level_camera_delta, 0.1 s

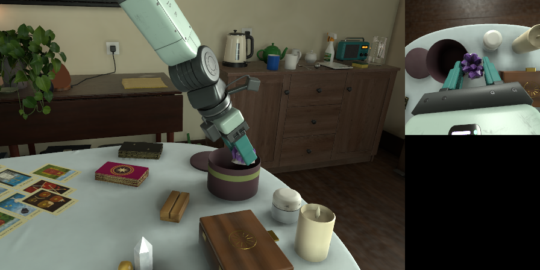R 98 303 658, 49 84 21, 44 -2 -90, 45. Camera 446, 1 37 93, 100 -3 0

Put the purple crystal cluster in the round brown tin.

R494496551495501515490
